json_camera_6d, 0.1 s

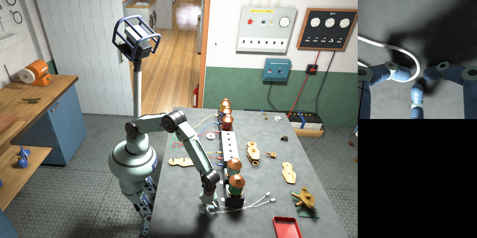R 160 511 1361, 0 82 57, -100 -5 6, 21, tips 0 -19 132, 16 9 132, -16 9 132. Base. Camera 1196, 1 -82 -57
{"arm": {"position": [0.160, 0.511, 1.361], "rotation": [-0.080, 0.565, -0.821, -0.997, -0.048, 0.064], "gripper": 0.021, "thumb": [0.000, -0.019, 0.132], "index": [0.016, 0.009, 0.132], "middle": [-0.016, 0.009, 0.132]}, "base": [0.000, 0.000, 0.000]}

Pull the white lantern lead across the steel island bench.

{"arm": {"position": [0.160, 0.515, 1.363], "rotation": [-0.080, 0.565, -0.821, -0.997, -0.048, 0.064], "gripper": 0.021, "thumb": [0.000, -0.020, 0.132], "index": [0.016, 0.010, 0.132], "middle": [-0.016, 0.010, 0.132]}, "base": [0.000, 0.000, 0.000]}
